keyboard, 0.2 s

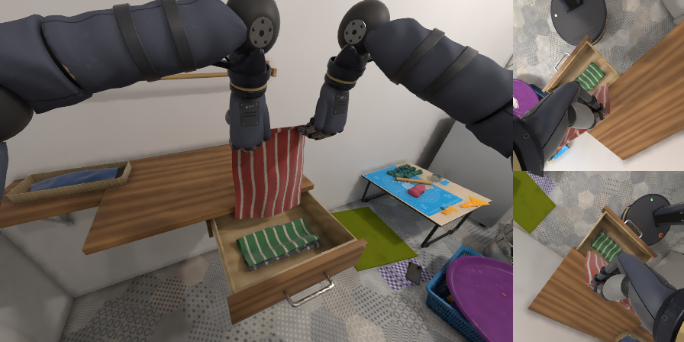R 146 173 478, -32 58 75, 23 82 -53, 0, tips 13 40 124, 21 49 125, 4 49 126, -13 48 122, -28 49 109. L -48 173 399, -23 58 78, -16 -82 56, 0, tips 14 -42 124, 22 -49 125, 3 -46 125, -12 -47 121, -28 -49 110. Base. Head 0 33. Camera 1219, 0 54 84, 100 0 0

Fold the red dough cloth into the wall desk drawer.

R> a1 f12 s1 k1 L> f11 s1 k1
